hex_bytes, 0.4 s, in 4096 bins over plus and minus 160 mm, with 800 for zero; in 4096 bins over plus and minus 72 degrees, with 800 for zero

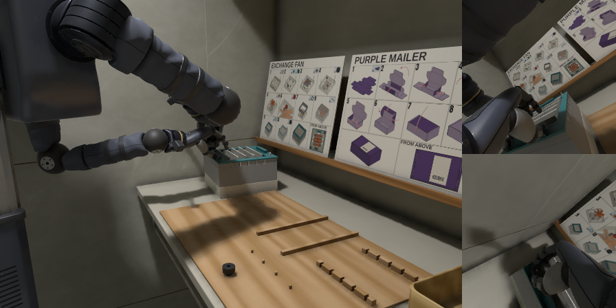R -86 251 1258, 0 100 1, 65 -1 76, 17, tips 13 32 124, 24 65 125, 6 65 125, -9 40 58, -21 40 53. L -36 244 1132, 63 69 36, -59 73 -35, 11, tips 15 -29 124, 15 -66 125, 6 -44 74, -10 -40 66, -21 -40 59. Base. Camera 1189, -1 22 98, 100 3 0

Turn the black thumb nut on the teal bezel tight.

80180F7EC809808717C707B574482B80F86F81780486E81A8018008157FC7FE80F800800800800800800AF880D7F0810800800800800800800800800800800800800800800800
